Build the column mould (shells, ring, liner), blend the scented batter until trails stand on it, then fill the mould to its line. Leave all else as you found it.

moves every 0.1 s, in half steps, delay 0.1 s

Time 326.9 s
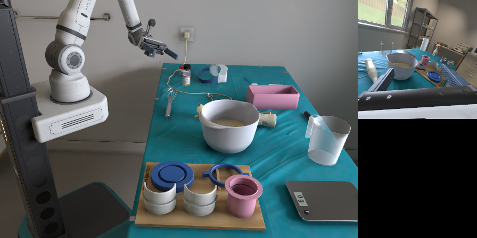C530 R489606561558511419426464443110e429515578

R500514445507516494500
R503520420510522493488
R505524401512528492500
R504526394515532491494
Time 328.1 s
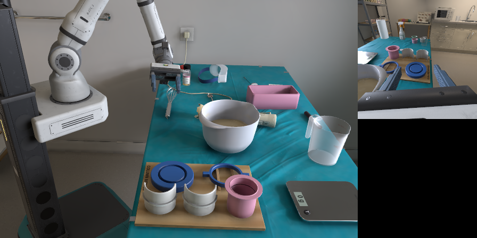C530 R491621501504531405401491493076e451518549

R505528397514530489500
R503528396514530489494
R505528397515532491500
R507528398515532491495
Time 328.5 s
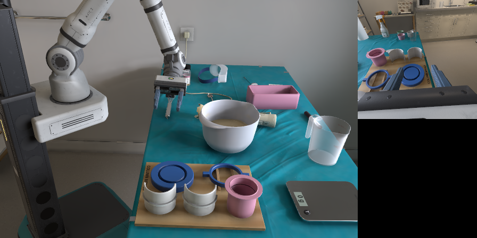C530 R492627479485541410401497515065e456522535

R507528398514532489500
R504528399514532489494
R506526400515530491500
R506528400515530491494
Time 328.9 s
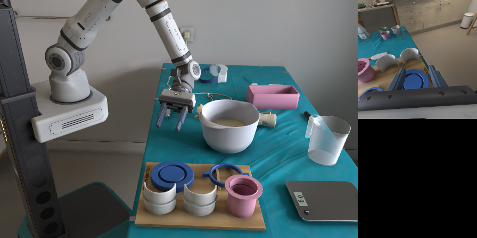C530 R494633458468552421407501538054e460527519

R506528400513532491500
R506528400514532489495
R507528402514530489500
R506528404513530491495
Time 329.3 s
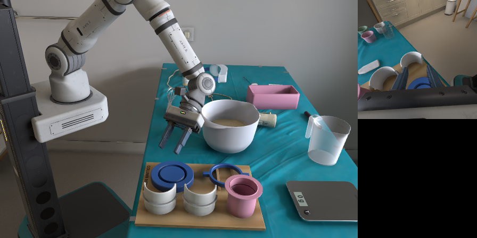C530 R495639436455562436419503558043e463536504

R508526409513530491500
R508522418512526492500
R505516441510518493500
R503510464504510495500
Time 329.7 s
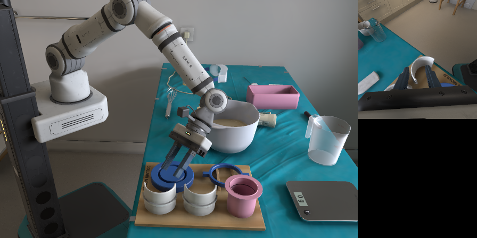C530 R497644420448570451431501573038e465548491

R503504484501504498500
R500500496500502500500
hold
hold
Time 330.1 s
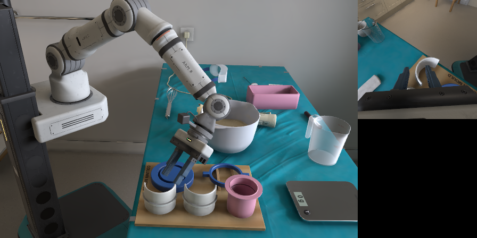C530 R497645418448571453433501575038e465550489

hold
hold
R497508497500502500496
R493520492500506500491
R487536485500512500500
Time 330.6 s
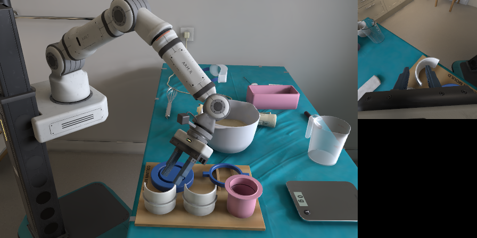C530 R496647417447571453435501576033e466551488

R482548481500516500494
R483556484500514500500
R487552490
R492540494
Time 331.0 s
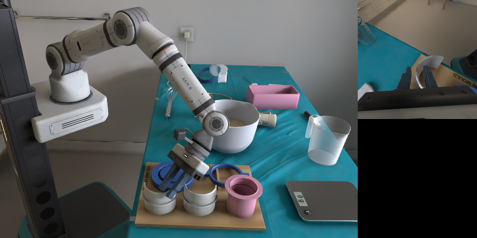C530 R493657414443571458442501581027e467560483

R495526498
R498514499
R500504500
hold
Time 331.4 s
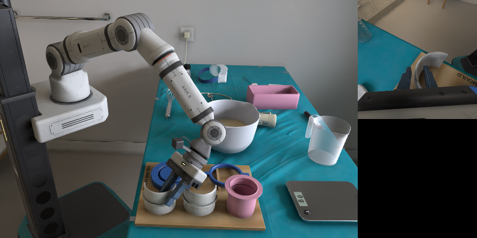C530 R493661413443571458441501581027e468562482

R500500500501500498479
hold
hold
hold
hold
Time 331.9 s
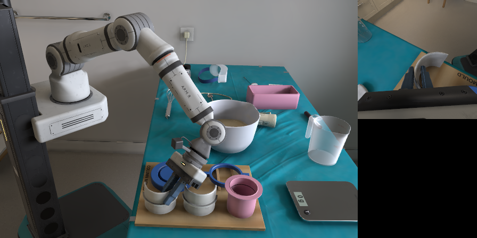C530 R493661413443571458441501581012e468561482

hold
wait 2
R500486500
R499474502500504500500
R496466509502514495500
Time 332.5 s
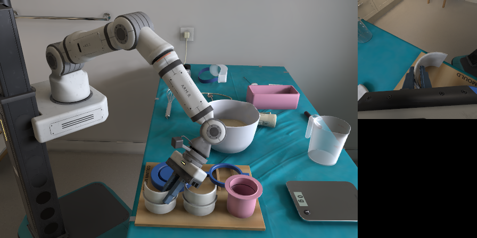C530 R493658413443571459442501582012e467560483

R491468516503528488500
R488472523504542482500
R485476528505552478500
R486480535507558475500
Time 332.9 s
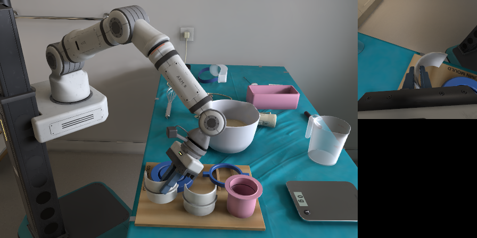C530 R490653418443579477467504594012e463555481

R486478535508562473500
R485476537508564473500
R488476536508564473500
R490476537508564473500
